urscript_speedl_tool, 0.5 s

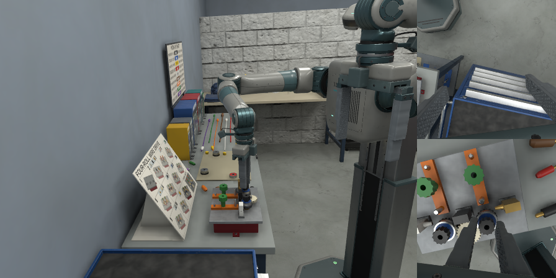R 111 549 1051, 0 100 0, 44 0 90, 30. L 315 235 602, 0 100 0, 31 0 -95, 128. Base. Camera 684, -2 33 94, 100 5 0

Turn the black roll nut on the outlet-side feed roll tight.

speedl(in_tool([0.001, 0.000, 0.000, 0.00, 0.01, -1.98]), a=5) # right
rq_move(195) # right
speedl(in_tool([0.000, 0.000, 0.000, 0.00, 0.00, 0.00]), a=5) # left
rq_move(0) # left
set_base([0.000, 0.000, 0.000])
